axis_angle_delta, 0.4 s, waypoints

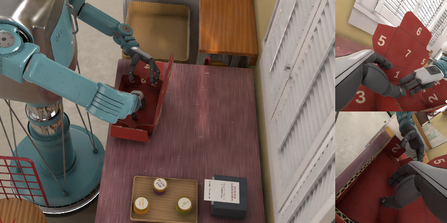R 379 -35 789, 17 0 -99, 13 99 2, 39, tips 15 20 125, 21 74 126, 4 74 125. L 372 83 848, -1 -97 -26, -99 4 -12, 68, tips 19 -12 126, 21 -91 128, 5 -97 126. Base. Camera 513 -1057 2224, -1 59 -81, 99 11 6

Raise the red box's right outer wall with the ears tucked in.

right position: 0.1 -0.1 -0.7; rotation: 0.84 0.54 -0.11 0.4; gripper: 4.5; thumb: 0.0 -0.2 0.0; index: 0.0 0.7 0.1; middle: 0.0 0.0 0.0
left position: 0.4 -0.1 -0.7; rotation: 0.00 -0.99 -0.17 2.5; gripper: 5.8; thumb: -0.3 -0.5 -0.1; index: 0.0 0.6 -0.1; middle: -0.1 0.7 0.0
base: 0.0 0.0 0.0
